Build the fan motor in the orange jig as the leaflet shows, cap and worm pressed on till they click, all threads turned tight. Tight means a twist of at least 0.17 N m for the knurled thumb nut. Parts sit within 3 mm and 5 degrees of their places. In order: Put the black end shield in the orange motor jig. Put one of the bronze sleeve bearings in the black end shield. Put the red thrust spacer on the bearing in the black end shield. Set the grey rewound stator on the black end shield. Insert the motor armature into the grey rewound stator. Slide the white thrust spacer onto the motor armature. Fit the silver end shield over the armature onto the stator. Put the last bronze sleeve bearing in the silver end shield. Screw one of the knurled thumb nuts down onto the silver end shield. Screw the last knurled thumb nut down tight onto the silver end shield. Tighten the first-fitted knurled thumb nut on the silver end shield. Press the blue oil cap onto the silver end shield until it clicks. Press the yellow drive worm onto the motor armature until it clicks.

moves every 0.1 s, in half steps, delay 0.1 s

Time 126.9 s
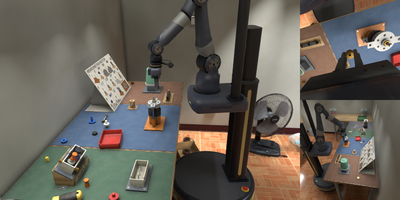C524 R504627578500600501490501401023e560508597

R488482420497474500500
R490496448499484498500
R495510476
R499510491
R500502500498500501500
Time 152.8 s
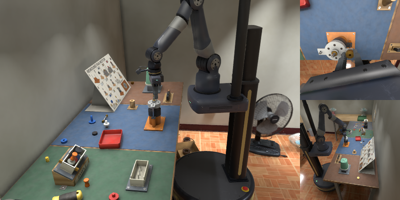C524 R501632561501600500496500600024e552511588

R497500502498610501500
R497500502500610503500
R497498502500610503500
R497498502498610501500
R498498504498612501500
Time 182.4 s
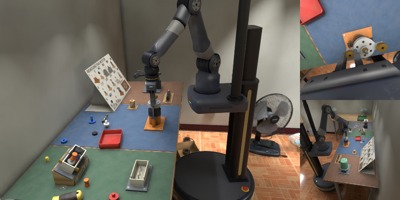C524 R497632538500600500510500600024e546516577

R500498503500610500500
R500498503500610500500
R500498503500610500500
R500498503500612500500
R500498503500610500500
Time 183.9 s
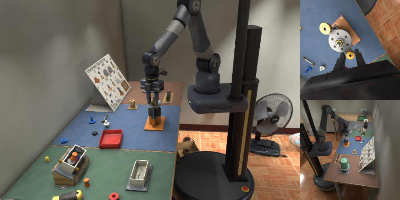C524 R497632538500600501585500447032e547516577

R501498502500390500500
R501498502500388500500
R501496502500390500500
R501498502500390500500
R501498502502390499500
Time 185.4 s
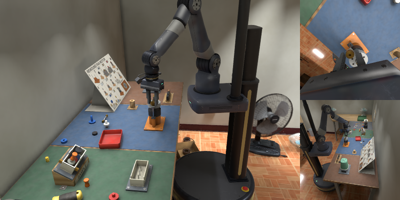C524 R497631538500600500410500544032e547515577

R500500503501390502500
R501498502500390500500
R501498502502392499500
R501498502500390500500
R501500502500390500500
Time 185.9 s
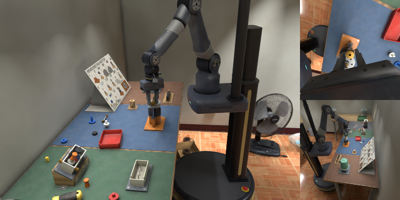C524 R497631538500600500411500454032e547516577

R501500504500390500500
R501498502500390500500
R501498502500390500500
R501498502500388500500
R501500502500414500500
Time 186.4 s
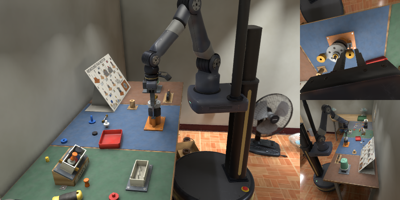C524 R497631538500600500506500400032e547516577

R501500502500460500500
hold
hold
R500498503498500501468
hold
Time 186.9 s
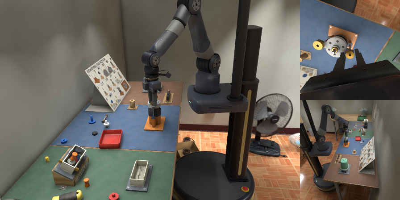C524 R497631538500600500543500410032e547516577

R501498502500500500500
hold
R501498502500508500500
R501498502500546500500
R501498502500588500500
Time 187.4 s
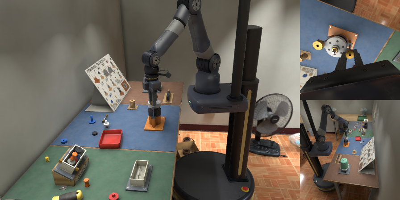C524 R497631538500600500542500409024e547516577

R501498502500608500500
R501498502500610500500
R501498502500610500500
R501498502500610500500
R501498502500610500500
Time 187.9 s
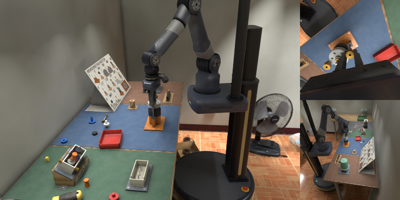C524 R497631538500600500450500413024e547516577

R501498502500610500500
R501498502498610501500
R501498502498612501500
R501498502500612500500
R501498502500610500500
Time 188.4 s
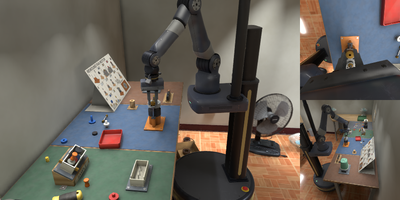C524 R497631538500600500401500489024e547516577

R501498502498610501500
R500498503498610501500
R500498503500610500500
R500498503500610500500
R500498503500610500500
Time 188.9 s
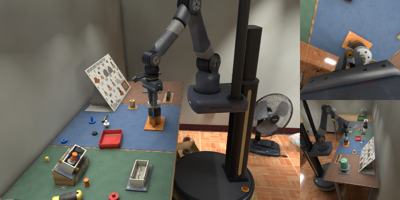C524 R497631538500600500449500586024e547516577

R500498503498610501500
R500498503498610501500
R500498503500612500500
R500498503500612500500
R500498503498610501500
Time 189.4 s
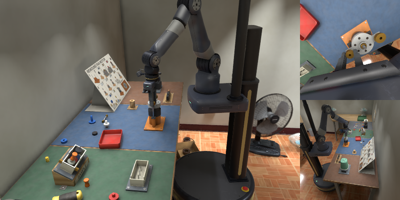C524 R497631538500600500540500592024e547516577

R500498503498610501500
R500498503500610500500
R500498503500610500500
R500498503498612501500
R500498503498612501500
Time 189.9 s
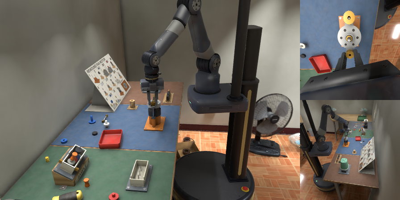C524 R497631538500600500600500501024e547516577

R500498503500602500510
R500498503500564500508
hold
hold
R502500503500492500500
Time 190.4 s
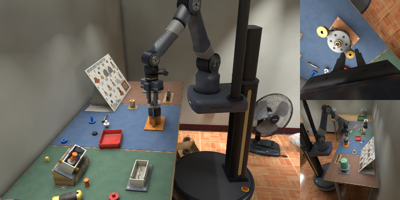C524 R497631538500600500577500436032e546516577

R502500503500454500500
R501498502500412500500
R501498502500394500500
R501498502500390500500
R501500502500388500500
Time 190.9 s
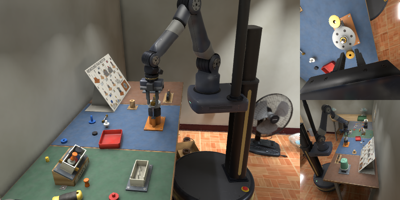C524 R497631538500600500599500485032e547516577

R501500502500388500500
R501498502500388500500
R501498502500390500500
R501498502500390500500
R501500502500390500500
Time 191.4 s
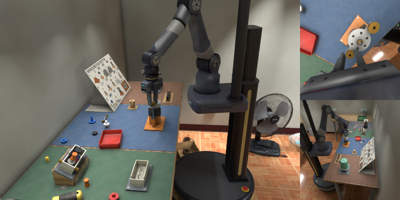C524 R497631538500600500570500572032e547516577

R501498502500390500500
R500498503500390500500
R500498503500390500500
R501500502500390500500
R501500502500388500500
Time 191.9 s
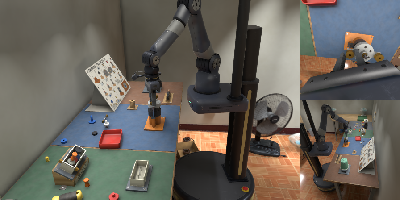C524 R497631538500600500463500593032e547516577

R501500502500388500500
R501498502500390500500
R501498502500390500500
R501498502501390502500
R500498503501390502500
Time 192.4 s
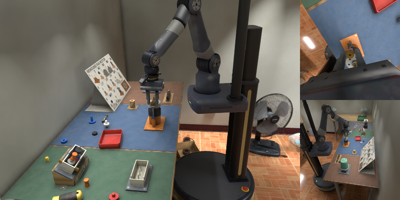C524 R497631538500600500403500525032e547516577

R501498502500390500500
R501500502500390500500
R501500502500388500500
R501498502500390500500
R500498503500390500500
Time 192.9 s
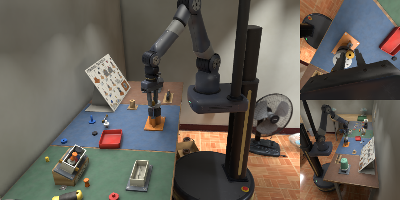C524 R497631538500600500438500422032e547516577

R500498503500388500500
R501500502500390500500
R501500502500398500500
R501498502500436500500
R501498502500478500500
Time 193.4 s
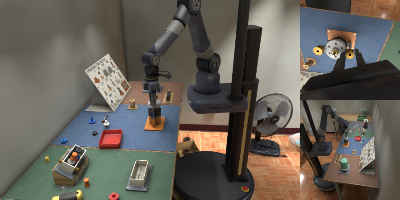C524 R497631538500600500535500406032e546516577

hold
hold
R501498502500500500468
hold
hold
hold
